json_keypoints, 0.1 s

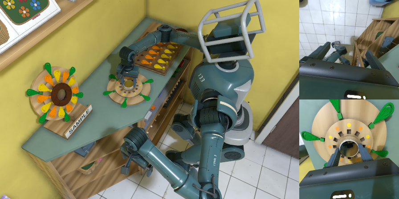R 486 -40 846, 0 1 -100, 100 4 0, 55. L 309 445 935, 0 -1 -100, 91 -40 0, 110. Base. Camera 192 827 1840, 12 -61 -78, -97 -23 3
{"right": {"points": [486.0, -40.7, 966.2, 448.8, -41.7, 846.0, 524.1, -38.5, 846.3]}, "left": {"points": [309.3, 446.0, 1054.8, 368.7, 418.5, 935.0, 249.8, 471.0, 934.6]}, "base": [0.0, 0.0, 0.000]}

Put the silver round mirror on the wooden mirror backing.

{"right": {"points": [486.2, -40.5, 963.2, 454.3, -41.3, 843.1, 518.9, -38.5, 843.4]}, "base": [-0.1, 0.0, 0.000]}
